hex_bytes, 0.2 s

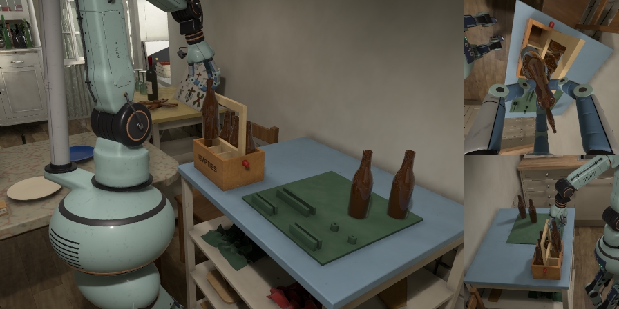R -73 256 1196, 27 96 9, 89 -28 35, 24, tips 0 -19 146, 18 10 145, -17 9 145. Base. Camera 596, 0 39 92, 100 -1 0

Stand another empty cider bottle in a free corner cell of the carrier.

9B581286381587E66EF04800800800800800800800800800800800800
